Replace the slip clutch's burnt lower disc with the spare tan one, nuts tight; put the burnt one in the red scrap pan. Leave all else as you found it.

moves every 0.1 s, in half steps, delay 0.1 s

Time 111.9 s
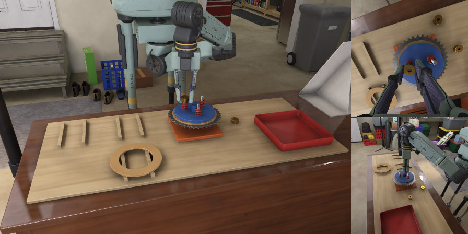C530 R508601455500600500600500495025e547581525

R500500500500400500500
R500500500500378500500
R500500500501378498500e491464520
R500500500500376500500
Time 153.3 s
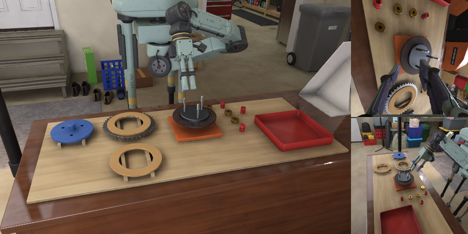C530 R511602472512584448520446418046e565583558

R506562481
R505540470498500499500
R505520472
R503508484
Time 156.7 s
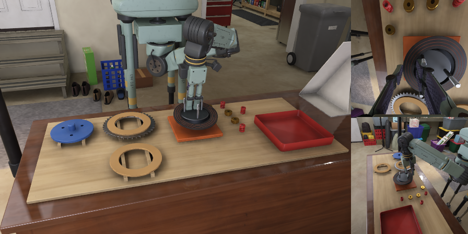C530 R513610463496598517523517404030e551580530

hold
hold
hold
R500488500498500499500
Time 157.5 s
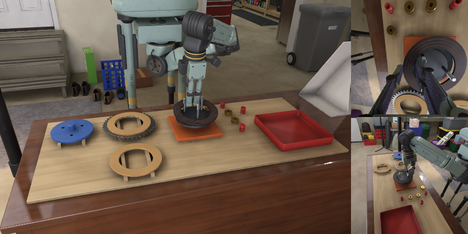C530 R513606464497599513523513404030e551578533

R498480512482500496500
R498472506
R502460501
R518460495500494500500
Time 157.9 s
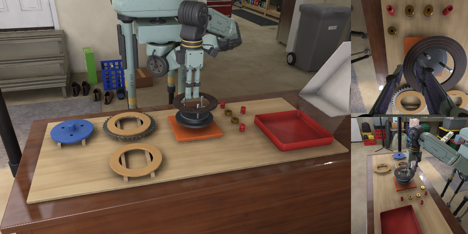C530 R513601466500600500524500403030e553574539

R540470492500486500500
R571486487500478500500
R594496482500472500500
R607502480498470499500
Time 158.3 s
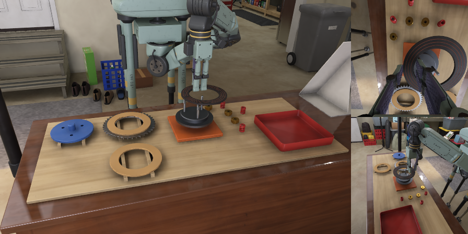C530 R521595465499600500532500405030e552572540

R612504479499468497500
R614506480499468497500
R610510479501468498500
R610514479499468497500
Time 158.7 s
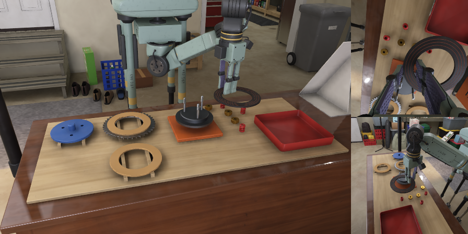C530 R544595461499600500553501415029e554573542

R610520479499468497500
R605528479499470497500
R601538480499470497500
R592552481499470497500
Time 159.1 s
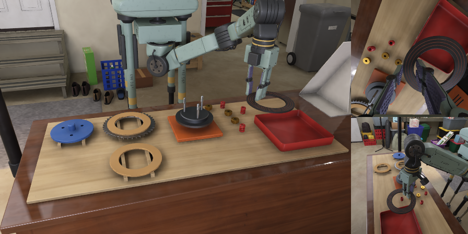C530 R567599457499600500571501430029e553575538

R574562484499472497500
R547560490501478498500
R523550495501484498500
R505526497499492497500
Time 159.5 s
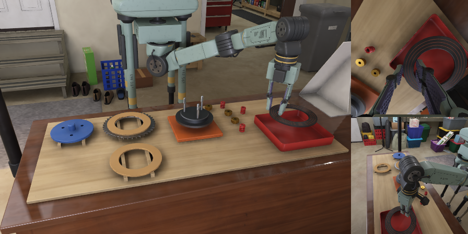C530 R583613454499600501584501446029e555582534

hold
hold
R498500499
hold
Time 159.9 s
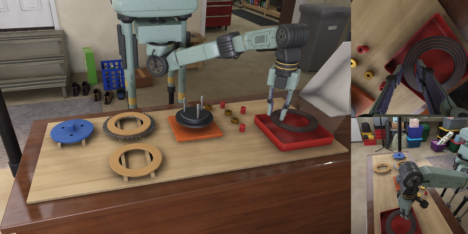C530 R583615454500600500585500448029e555583535

R499508497
R498520493
R498534493
R497542495
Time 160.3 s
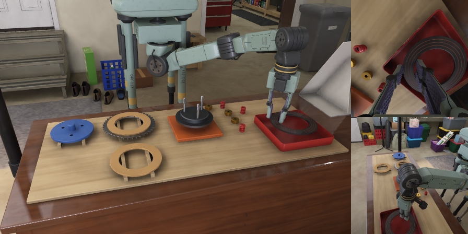C530 R583617453500600500585500448029e556584535

R500538500
R500524500
R500512500
hold
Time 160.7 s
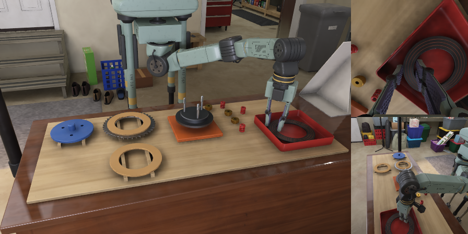C530 R583624453500600500585500448029e558587536

hold
R500502500500500500510
hold
hold
hold
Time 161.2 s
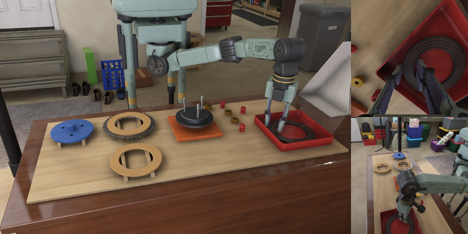C530 R583624453500600500585500448035e558587536

hold
hold
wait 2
R500476500
R498448499
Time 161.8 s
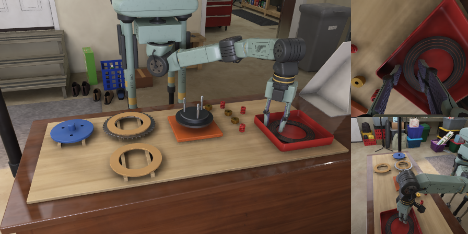C530 R583624453500600500585500448039e558587536

R489420496500506500500
R475410494500512500500
R444414484500516500500
R415426477500520500500
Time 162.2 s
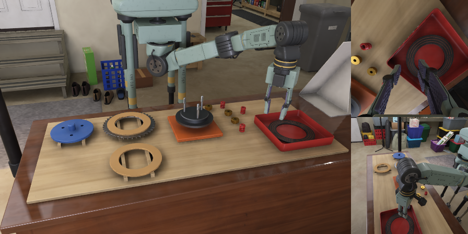C530 R580610452500600500583500444040e552581532

R390444469500522500500
R382462468500522500500
R378476467500520500500e472492470
R379482465502520501500e464496467
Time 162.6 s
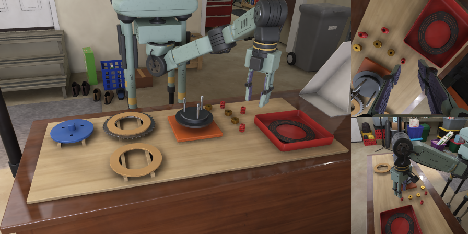C530 R559597446500600500574500432040e545574527

R373490463502522501500e459494464
R371494465500522500500e457494463
R376498466499520502500
R374502466499522502500
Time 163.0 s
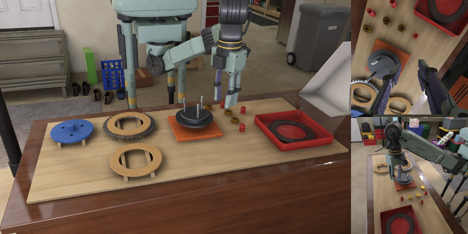C530 R533595438501600500563500422040e537573519

R375506464500522500500
R373510463500522500500
R379516465499520502500
R376524466499522502500
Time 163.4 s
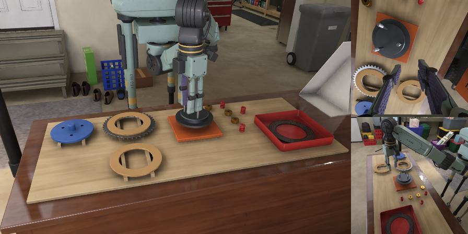C530 R507596431501600500550500413040e524573510

R376534466500522500500
R383544466500522500500
R400564472497520501500
R421578477497518501500
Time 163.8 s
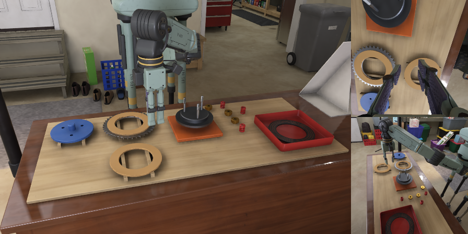C530 R481602423500600501535501406040e509577501

R454572487500514500500
R477556493500512500500
R494530498
hold
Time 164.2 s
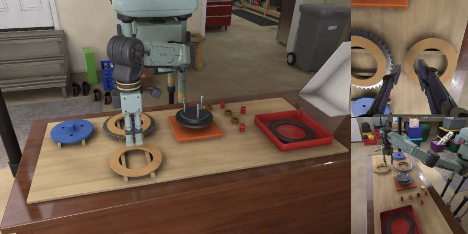C530 R470617420501600501524500403040e506583497

hold
hold
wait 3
R503500499
hold
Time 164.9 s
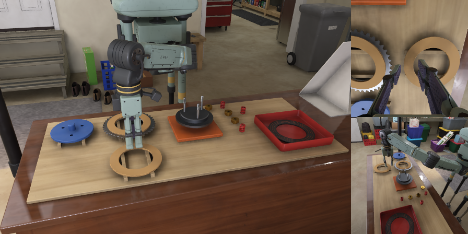C530 R470618420500600500524500403040e508584497

hold
hold
R497512501
R497524501
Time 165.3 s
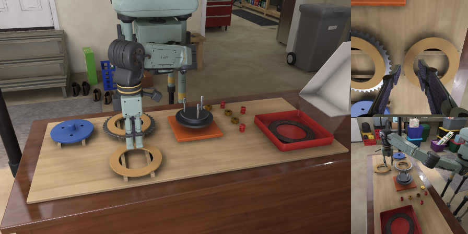C530 R470619420500600500524500403040e508584497

R498526499
R500516500499500502480
R499508502
R499502502500500500500
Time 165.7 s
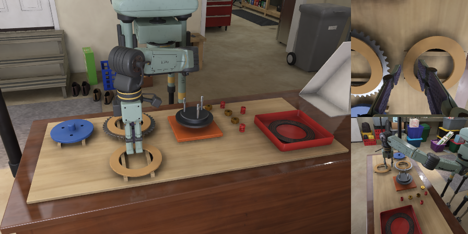C530 R470622420500600500524500403036e510586497

hold
hold
hold
hold
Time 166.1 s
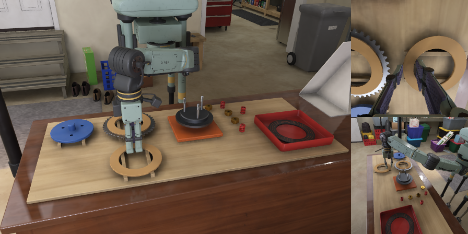C530 R470623420500600500524500403030e510586497

hold
hold
hold
R500480500
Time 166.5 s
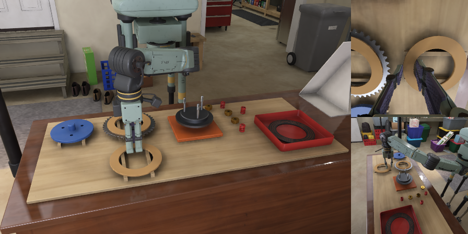C530 R470623420500600500524500403030e510586497

R502458501
R509432511
R522418524
R542418541
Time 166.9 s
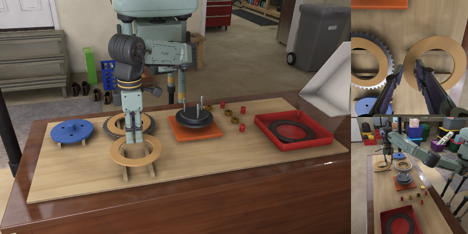C530 R471613422500600500524500403030e508582498

R555428558
R566446568
R571460573e586484553
R574472578
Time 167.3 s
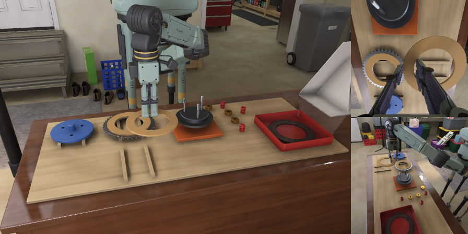C530 R483599434500600499524499403029e518574506

R575480579
R579486582
R577490581
R575494579
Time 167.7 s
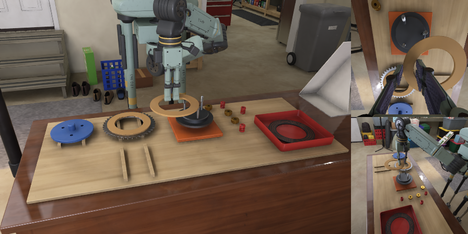C530 R498595451500600499524499403029e537572520

R572500576
R557512558e552518553
R536524537
R518538516510502501500
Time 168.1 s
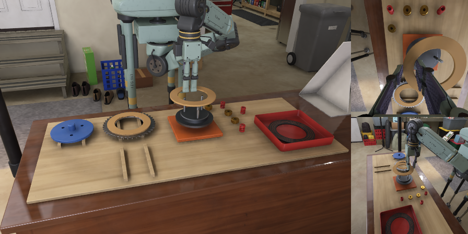C530 R511596465500600499524499403029e550574535

R507546504518502504500
R501546498520500504500
R501536496514498502500
R501520498508500502500
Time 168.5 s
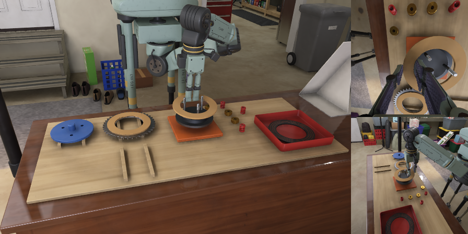C530 R513605466498599511523511403029e553579534

hold
hold
hold
R500502500
R500506500
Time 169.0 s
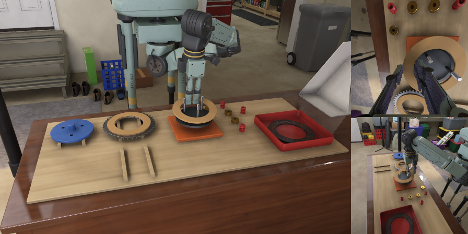C530 R513606466497599513523513404029e552580532

R500510500
R500512500
R502512501
R502510501e501494509
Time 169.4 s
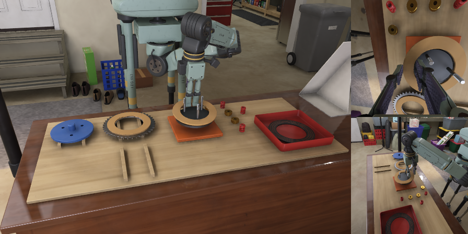C530 R513609466497599513523513404029e553581533

R500508500e499488510
hold
R500500500498500499500
hold
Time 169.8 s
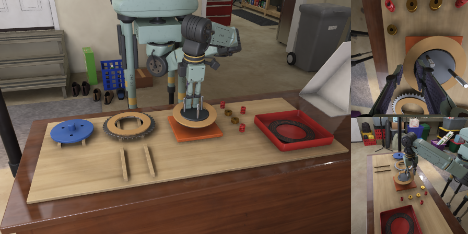C530 R513610466497599513523513404029e553580534

hold
R500500500500500500510
R498500499500500500508
hold
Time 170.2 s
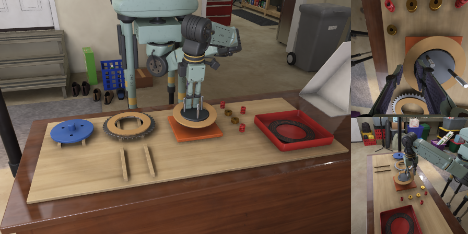C530 R513610466497599512523513404032e553580534

R500500500
hold
hold
R501480498494500498500
R501458498489500496500
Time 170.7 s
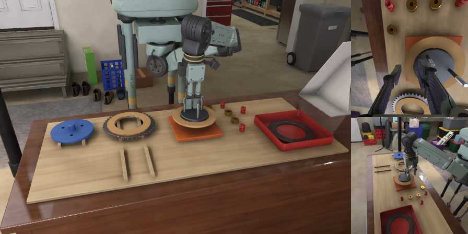C530 R513609466497599511523511403038e553579535

R500442500484500497500
R498438499482500496516
R485448500488500498500
R466468502496500499500
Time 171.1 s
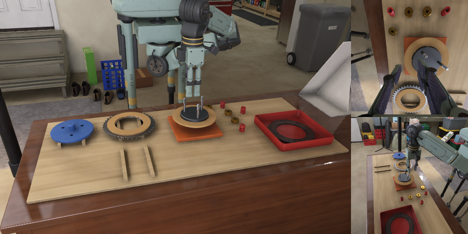C530 R513598465500600501523501403039e552574538

R436486503
R410496505e472486470
R393504505e465488464
R389510506e461486464
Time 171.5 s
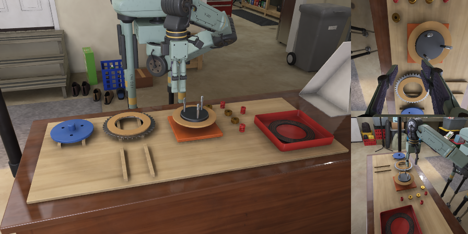C530 R498595466500600500523500403054e547570534

R389516506e457488463
R388522508e456490461
R393536505e458496461
R402548504e462502462
